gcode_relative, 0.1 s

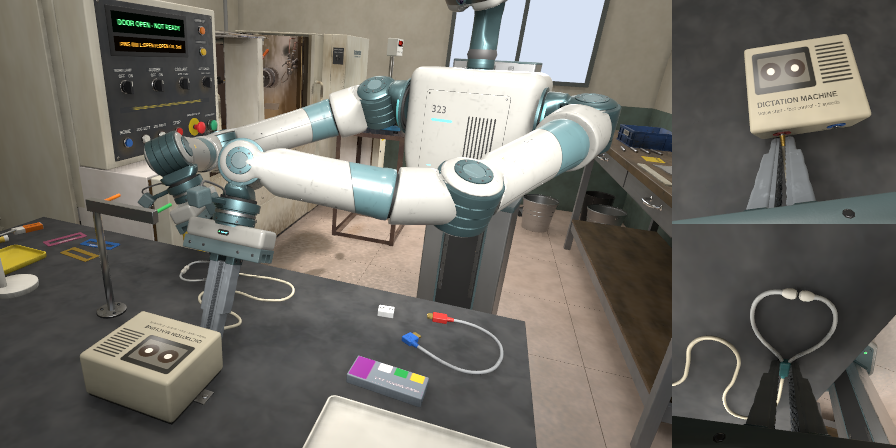R 548 -322 16, -19 37 -91, -89 -45 1, 13. L 751 -162 43, 41 8 -91, 20 -98 1, 6. Base. Camera 1135 270 442, -80 -47 -36, -52 85 5

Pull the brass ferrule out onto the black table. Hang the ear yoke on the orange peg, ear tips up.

T1 G91 G1 X0.0 Y0.0 Z0.0 A0.0 B0.0 C0.0 S0.4
T2 G91 G1 X-4.9 Y-0.7 Z-0.1 A0.0 B0.0 C0.0 S0.0
